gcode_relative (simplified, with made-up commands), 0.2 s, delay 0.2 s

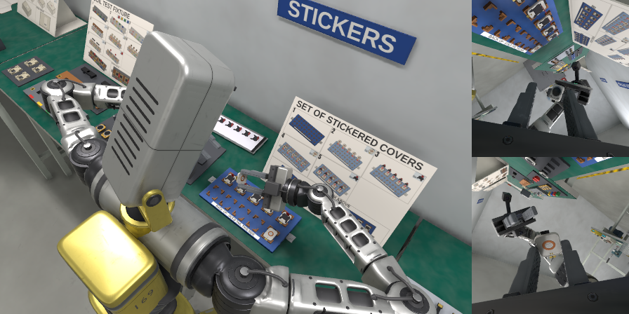R 311 -18 183, -24 95 -20, -66 -31 -68, 29. L 336 128 170, 0 -92 -39, 67 -29 68, 36. Base. Camera -105 -349 899, 49 42 -76, 65 -76 0

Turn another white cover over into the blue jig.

T1 G91 G1 X-1.4 Y-8.9 Z-11.9 A-7.3 B-3.2 C2.8 S26.9
T2 G91 G1 X6.6 Y25.8 Z-9.6 A7.3 B-2.9 C-2.2 S36.0
